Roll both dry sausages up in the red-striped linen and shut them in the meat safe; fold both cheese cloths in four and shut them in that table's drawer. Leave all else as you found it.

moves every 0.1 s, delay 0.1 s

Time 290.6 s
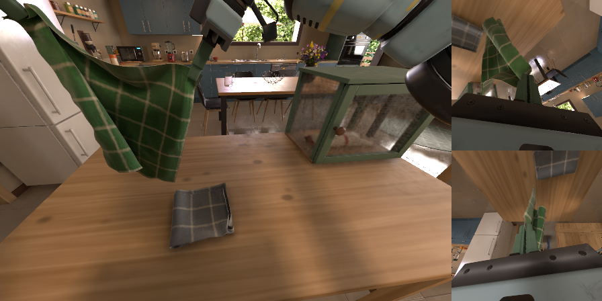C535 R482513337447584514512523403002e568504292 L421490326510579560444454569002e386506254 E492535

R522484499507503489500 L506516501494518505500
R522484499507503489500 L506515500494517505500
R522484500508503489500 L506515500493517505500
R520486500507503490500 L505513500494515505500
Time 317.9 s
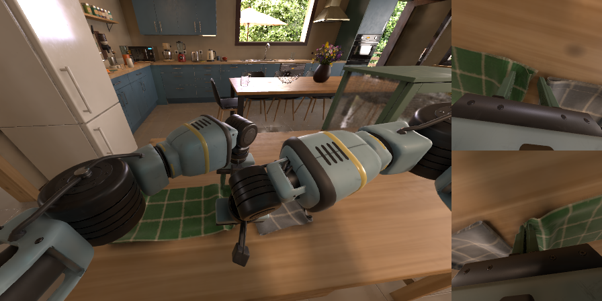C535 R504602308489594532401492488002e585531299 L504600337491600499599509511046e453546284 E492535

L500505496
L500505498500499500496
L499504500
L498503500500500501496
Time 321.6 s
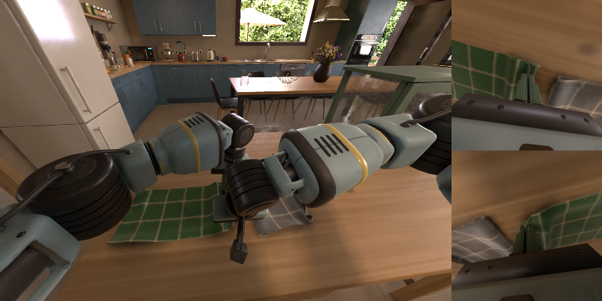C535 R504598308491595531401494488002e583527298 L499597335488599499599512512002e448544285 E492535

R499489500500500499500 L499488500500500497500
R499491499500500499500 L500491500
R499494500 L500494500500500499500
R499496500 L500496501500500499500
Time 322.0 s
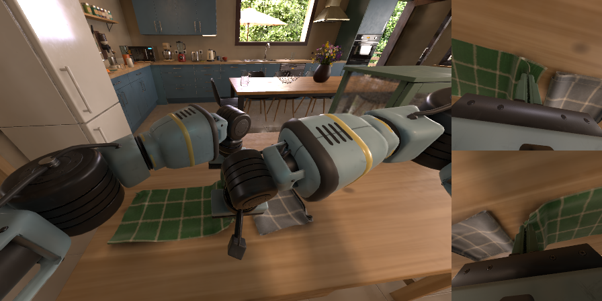C535 R503593307493595532401496488002e582525298 L498592335492600499599509512002e445542285 E492535

hold
L500499500
hold
L500500500
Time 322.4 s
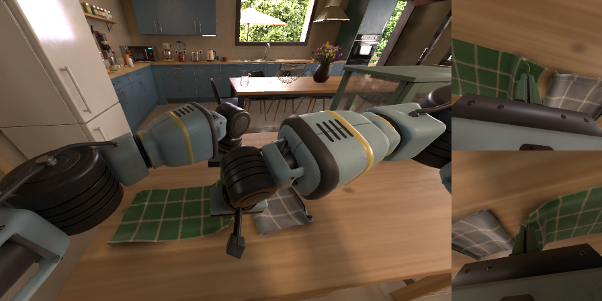C535 R503592307493595532401497488002e582524298 L498591335492600499599508512002e445541285 E492535

hold
L500501500500500500510
L501500500500500500504
L502500500500500499503
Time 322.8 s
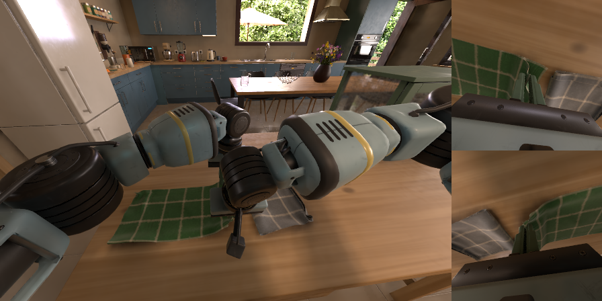C535 R503592307493595532401497488002e582524298 L498591335492600499599508512012e445541285 E492535

L504500501
L505500501500500499520
L506500500
L505500501501500499511
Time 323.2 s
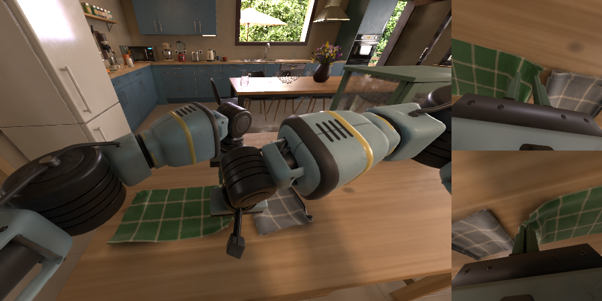C535 R503592307493595532401497488002e582524298 L500591335494600499599506512024e446542285 E492535

L505500501
L506500501500500499511
L506501500500500498500
L506501500500500498504
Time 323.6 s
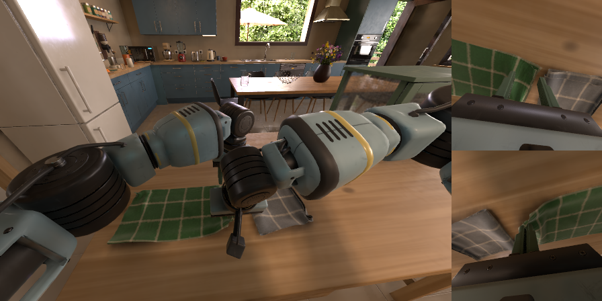C535 R503592307493595532401497488002e582524298 L503591336495600499599505512047e448542285 E492535

L504503501
L503505501
L501508500
L501510500
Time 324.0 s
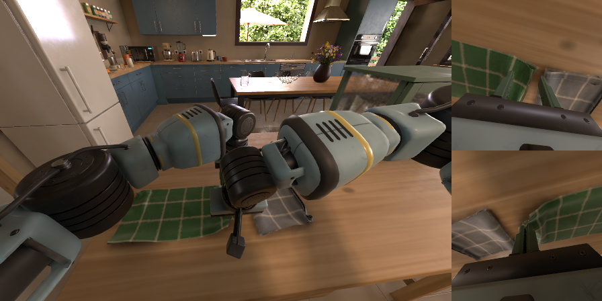C535 R503592307493595532401497488002e582524298 L504593336496600499599504512051e449543285 E492535

L500511500
L500511500
L500511500
L500510500
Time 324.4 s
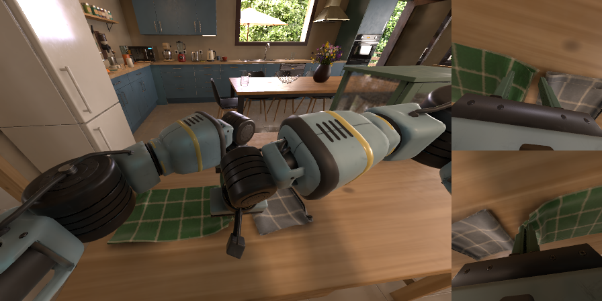C535 R503592307493595532401497488002e582524298 L504598336497600499599504512051e449545285 E492535

L500507500
L500505500
hold
hold
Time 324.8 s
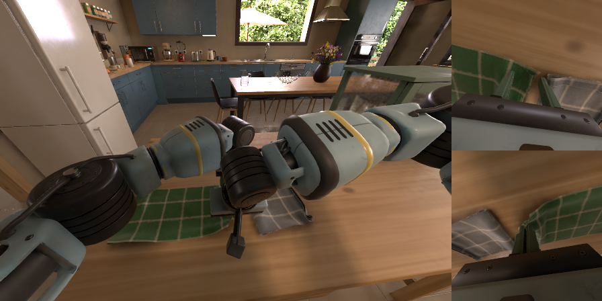C535 R503592307493595532401497488002e582524298 L504600336497600499599504512051e449547285 E492535

hold
L499501500
L499503499
L499505499500500501500
L499504499500500502494e500498499
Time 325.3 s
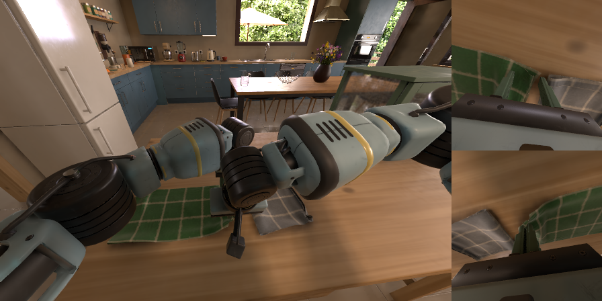C535 R503592307493595532401497488002e582524298 L504601336496600499599504512051e449548285 E492535

Re499496499 L498503499
L497502499500500500495
L497502499
L496501500500500501494
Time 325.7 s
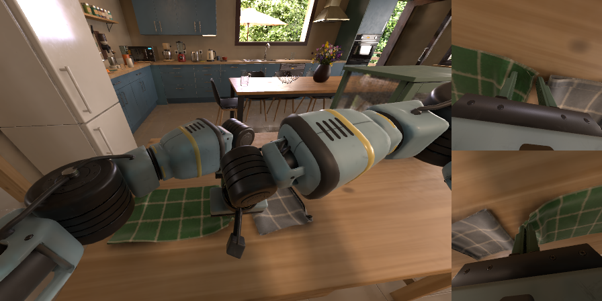C535 R503592307493595532401497488002e581523298 L504602335496600500599504512040e448547285 E492535

L496501500
L496501500500499501495
L496501500
L497501500500500500494
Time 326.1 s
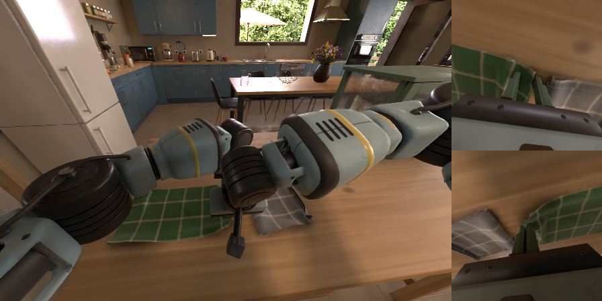C535 R503592307493595532401497488002e581523298 L502602335495600500599505512029e447547285 E492535

L497501500
L497501499500500500495
L497501499
L498501500500500500495
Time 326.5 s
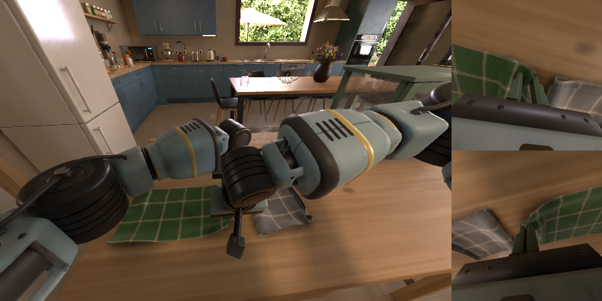C535 R503592307493595532401497488002e581523298 L501602335495600500599505512018e445547285 E492535

L498501500
L498501500500500500496
L497501500
L498501500499500500497
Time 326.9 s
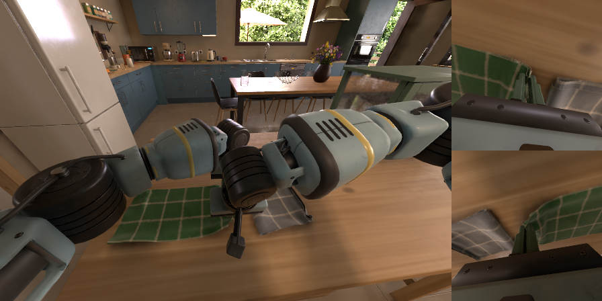C535 R503592307493595532401497488002e581523298 L500602335495600500599505512009e444547285 E492535

L498501499
L498501499
L497502500
hold
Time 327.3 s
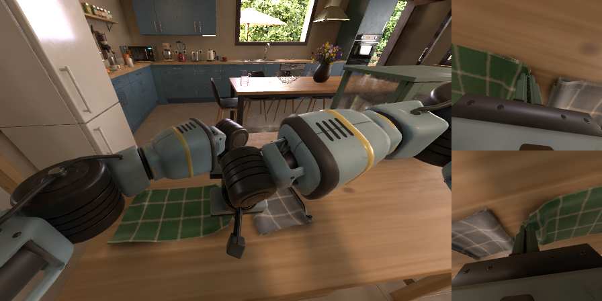C535 R503592307493595532401497488002e581523298 L499602335495600499599505512004e443547285 E492535

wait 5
L499500500
R500500500500500499500 L499497500
R500499500 L499493500500500499500
R499498500500500499500 L499489500
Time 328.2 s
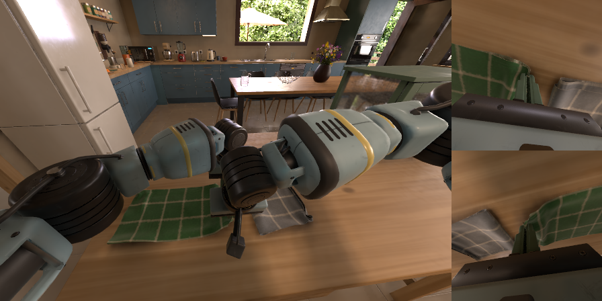C535 R503592307494595532401497488002e581523298 L499601335495600499599505512004e443547285 E492535

R499498500499500499500 L498487500500501499500
R499498500499500498500 L498485500499501498500
R498497500 L497484500499500498500
R496496500500500498500 L496484500499500498500
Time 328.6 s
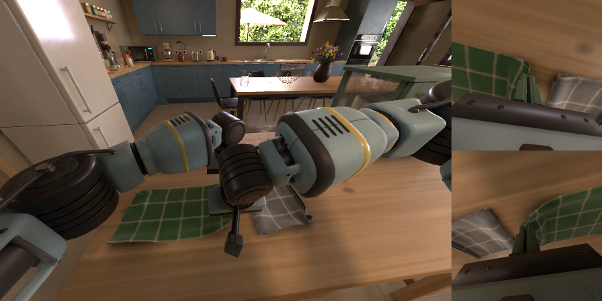C535 R502592307495595531401499488002e580522298 L498596335497600499599503511004e441545285 E492535

R495493499500500498500 L494483500499500498500
R493489499500500497500 L492483500499500497500
R490486499499500497500 L490483499499500496500
R488485499499500497500 L488483499499500496500e482491498
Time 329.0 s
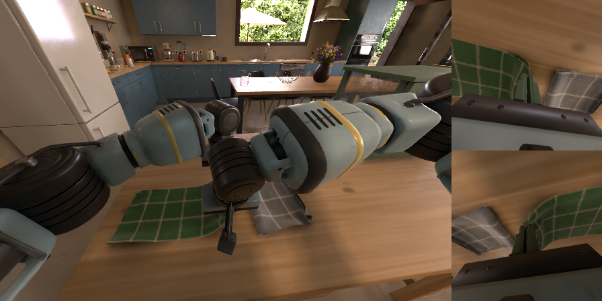C535 R500588307499595531401502488002e576520298 L496589335500600497599500511004e438542285 E492535

R489485499500500497500 L488485499499500496500
R491487499500500497500 L490487499499500497500
R494491499 L493491499499500498500
R496494500 L496494500
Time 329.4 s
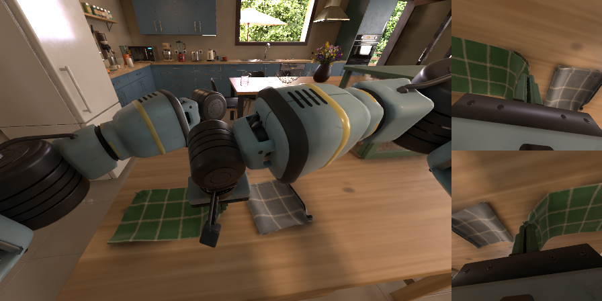C535 R496582307503595530401507488002e570517297 L491582334506600496599494511004e431539285 E492535

L498497500500500499500
hold
hold
hold
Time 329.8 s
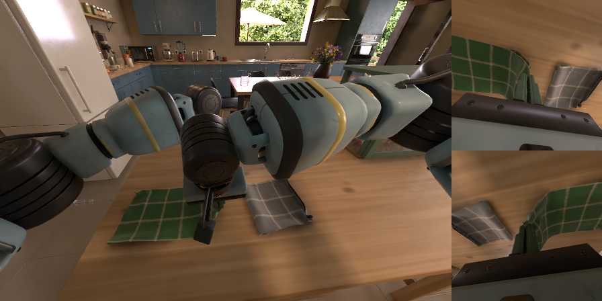C535 R495580306503595530401507488002e569516297 L489580334508600496599493511004e429538285 E492535

B500501500
B500505500
R499500500 B500512500
B500518500
R498500500500500499500 B500524500
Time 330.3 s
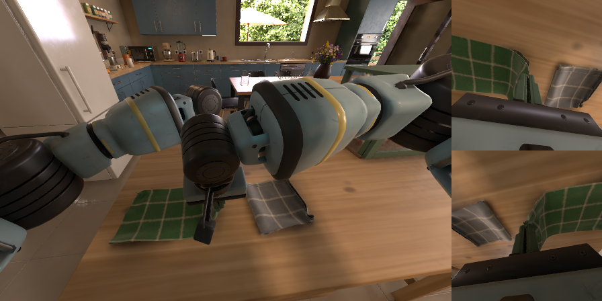C535 R494580306503595530401507488002e568516297 L489580334507600496599493511004e429538285 E492535

B500528500
B500531500
B500534500
B500535500
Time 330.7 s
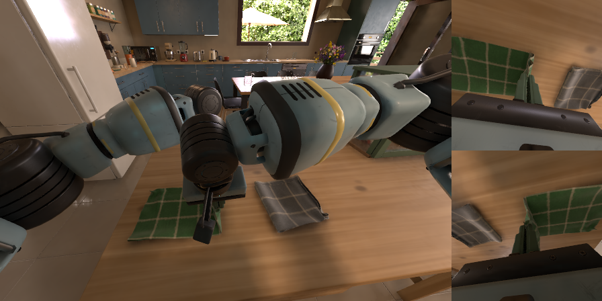C535 R495580307504595530401507488002e568516297 L489580334507600496599493511004e429538285 E492535

B501535500
B501534500
R500500500 B500532500
B500529500
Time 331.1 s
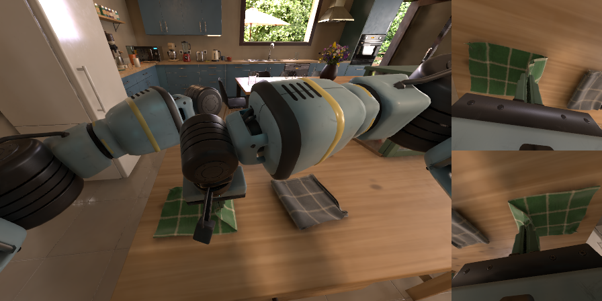C535 R495580307504595530401508488002e569516297 L490580334508600496599493511004e430538285 E492535

B500525500
B500520500
B500515500
B500508500
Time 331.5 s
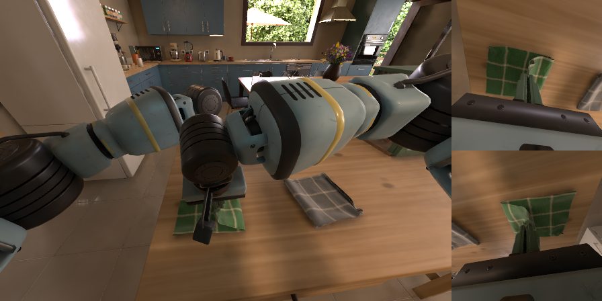C535 R495580306504595530401508488002e569516297 L490580334508600496599493511004e430538285 E492535

hold
hold
hold
hold
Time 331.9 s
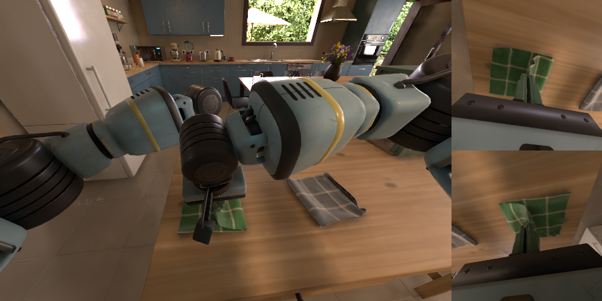C535 R495580306504595530401507488002e568516297 L489580334508600496599493511004e429538285 E492535

hold
hold
hold
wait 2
R498501500500500499500 L499501500500500499500
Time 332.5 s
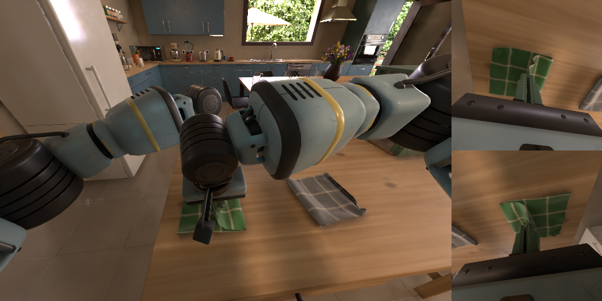C535 R495580306504595530401507488002e569516297 L490580334508600496599493511004e429538285 E492535

R496503500 L497503500500500498500
R493506499500501498500 L494505499500501496500
R490507499500501496500 L492507499500501495500
R486509499500501495500 L490508499501501494500
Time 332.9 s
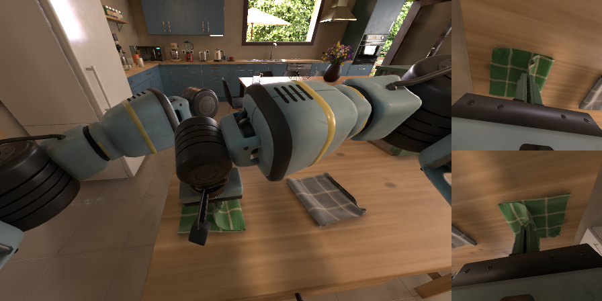C535 R493582306505595530401509489002e566516297 L488581334511599496599490511004e427540284 E492535

R485510499501501495500 L489509499501501493500
R485511499501501495500 L488510499500501492500
R485511499501501495500 L489510499500501492500
R487511499501501495500 L490510499500501493500
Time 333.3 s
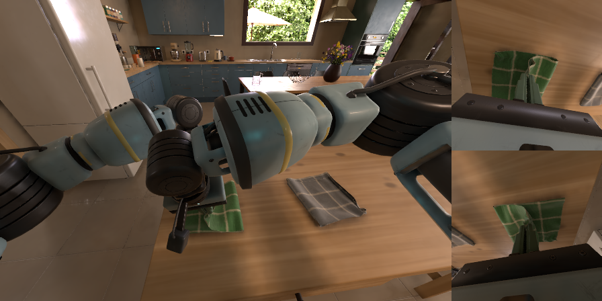C535 R487586306513594530402517490002e555518298 L484585334520598497598480509004e418545283 E492535

R488510499501501496500 L491510499501501493500
R490510499500501496500 L492511500501501494500
R491510500500501496500 L492511500501501494500
R492510500501500497500 L493510500501501494500
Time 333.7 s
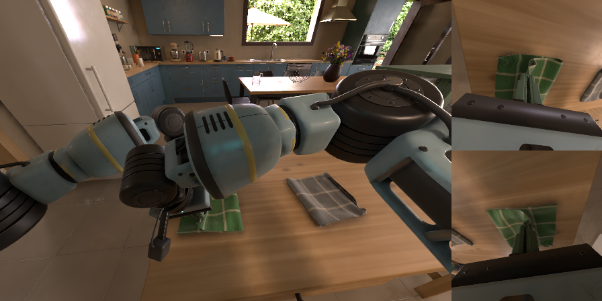C535 R482590306520593531403523492002e545521297 L480590333530595497595470508004e410550280 E492535

R491510499501500497500 L493511499501500495500
R491510499501500497500 L493510499501500495500
R492509500501501497500e485504496 L494510499501501495500
R493508500501501497500e487503496 L494509500500501495500
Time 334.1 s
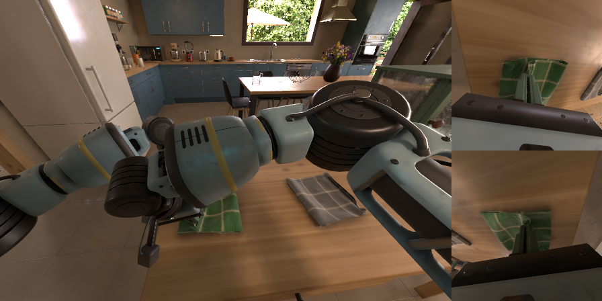C535 R478595305525592531404528493002e538524296 L477594333538593499592462506004e404555278 E492535

R494507499500500497500e487503496 L495508500500500496500
R496506500500500498500 L496505500501500497500
R497504500 L498504500
L499502500500500499500
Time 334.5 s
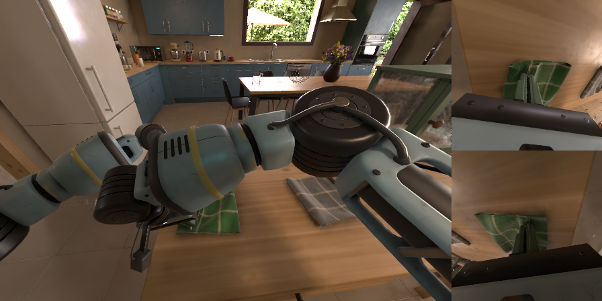C535 R475598305529590532406532494002e533525294 L474597333543590499590457505004e401559275 E492535

hold
L500500500
hold
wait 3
R499500500500500500507 L500499500500500500506
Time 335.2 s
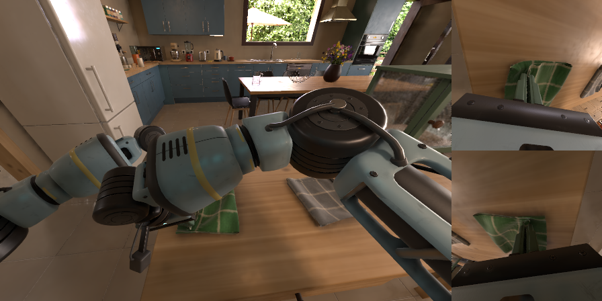C535 R475598305529590532405532494002e533525294 L474598333544590499590456505004e401559275 E492535

R499499500 L499499500500500501500
R499499500500500501514 L499498500500500501511
R499498500 L499498500500500501500
R498497500500500502509 L498498500500500502510
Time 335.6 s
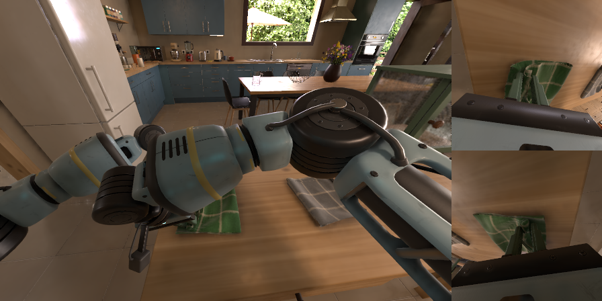C535 R475598305528591532405531494019e533525294 L474597333543590499590457505019e401559275 E492535

R496498500499500503500 L496498500499500503500
R495499499499500503500 L494498499499500504500e500492501
R492499499499500505500 L491499499499500505500e499490501
R488499499499500507503 L487499499499500507503
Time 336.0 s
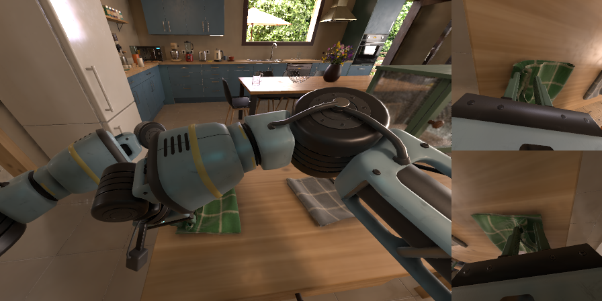C535 R473597305524592531404527494028e533525294 L472596333538592498592462506029e401557276 E492535

R486500499499500508500 L484500499499500509500
R485499499499500509500 L482499498499500510500
R486497498499500509500 L481497498498500510500
R488495498499500509505 L481495497498499509504
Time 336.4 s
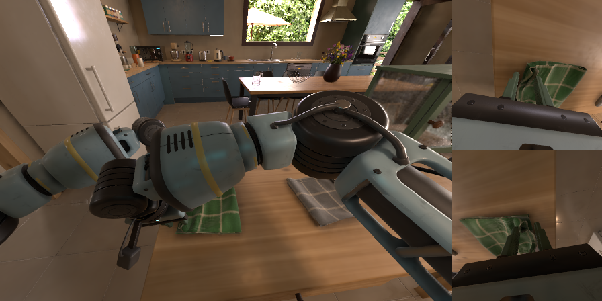C535 R467597305513595530401515493031e534526295 L465596332526596497596474506032e401553276 E492535

R494491498499500507500 L481490497498497508500
R500486497499500506503 L479485496497496507503
R504481497499500505500 L479480495497495506500
R508479497499500503503e515487501 L480477495497493505503
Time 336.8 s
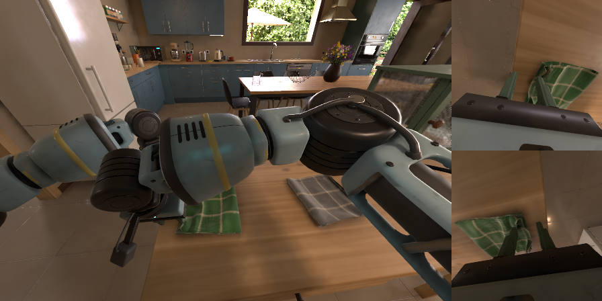C535 R465592303503596528400505493039e538525296 L456591331515599494598485511039e399549276 E492535

R513479498500500503500e518486501 L481478494497491504500
R519482498e525487502 L481480492496490503500
R527486498500499502500e530490503 L485484490496488502500
R533490498e535492503 L488487488497486501500
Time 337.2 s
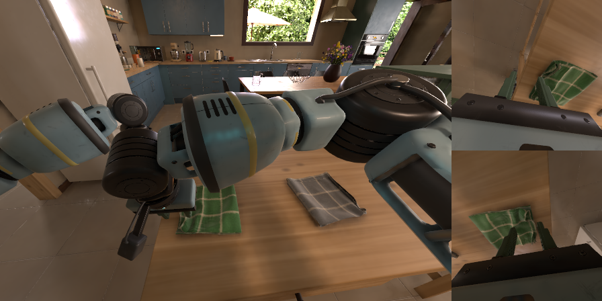C535 R471584303499596528400501493042e546520297 L448582328511599491596491525042e396543274 E492535

R540494498e540493502 L490490486497483500500
R545497498501499500503 L491493484497482500500
R547498499 L492493484498482500500
R548498499501499499500 L492494484498481500500e483496486
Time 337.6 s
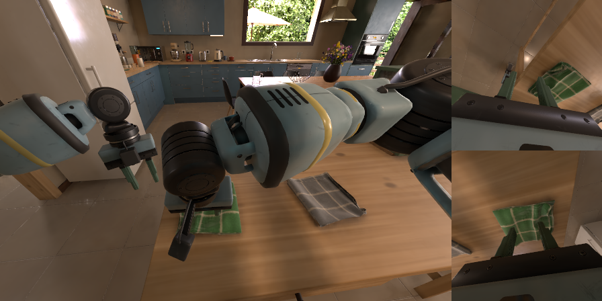C535 R489581302497596529400499491045e564517298 L444578321513599490587493549042e390542270 E492535

R547498499501499499500 L492493485497481499500
R547498499501499500500 L492493485497481499500
R547498498501499500500 L492494484497482499500
R546497499501499500503e548502482 L493494484497482499500
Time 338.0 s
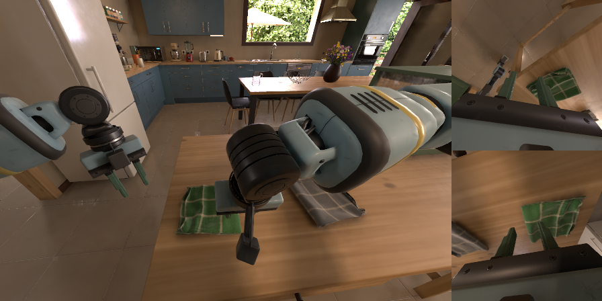C535 R510581301496595531401499490045e585518295 L440576315517598491569494572042e383541264 E492535

R546498499501499499500e548503479 L492494485497482499500e486497486
R547498498501499499500e549508476 L492493484497481499500
R547498498501499500500e549509471 L492492485498481500500
R545498499501499500500 L492494485497482500500
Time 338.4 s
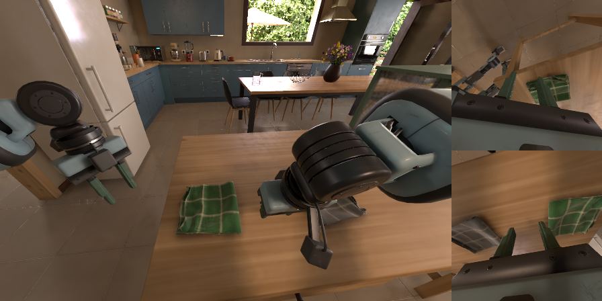C535 R530579300496594532401500488048e606520286 L437572308521597493546497589042e376540257 E492535

R541498499 L493495487497484499500
R535498499501499499500 L494495489498486499500
R525499499 L495496491499490500500
R516499500 L497498494499494500500
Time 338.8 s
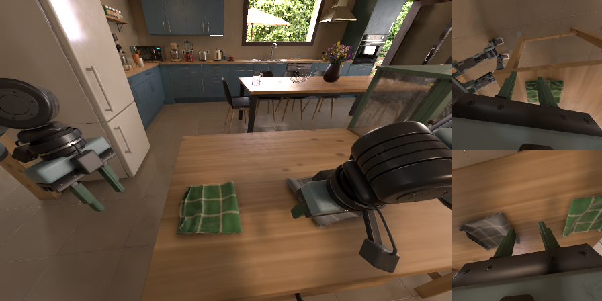C535 R546578300495594534401500486048e624525273 L434570303523597495525499597042e372539252 E492535

R508500500500500500500 L498499498499497499500
R502500500
L500500500500500500500
hold
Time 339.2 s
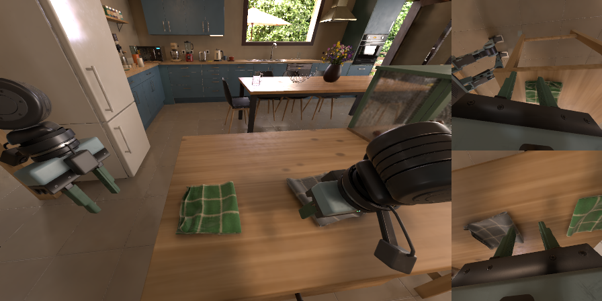C535 R549578300495594534401500486048e628528269 L433570302524597495521500598042e370539250 E492535

hold
B495498500
B488495500
B478492500
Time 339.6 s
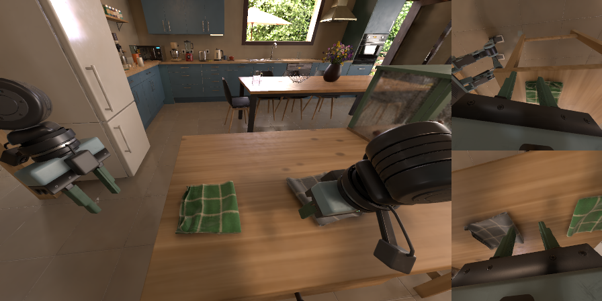C535 R550578299496594534401500486048e628527269 L433570301524597495521500598042e370539250 E492535

B469489499
B461487499
B454484499
B448482499
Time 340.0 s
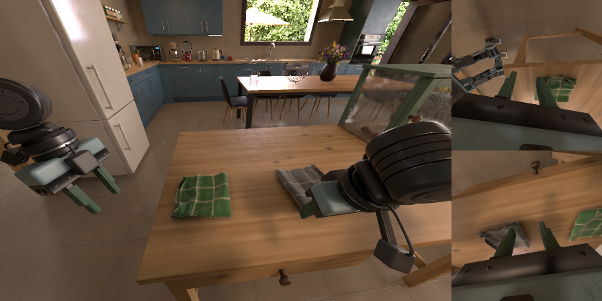C535 R549578300496594534401500486048e627527271 L433570301524597495521500598042e369539252 E492535

B444480499
B440479499
B437478499
B435477499
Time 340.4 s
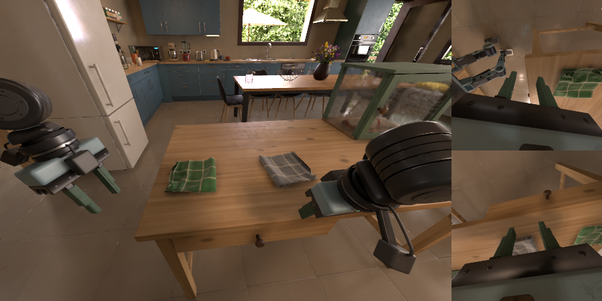C535 R549578300495594534401500486048e626527272 L433570301524597495521500598042e369539253 E492535

B434477499
B435477499
B437478499
B442479499
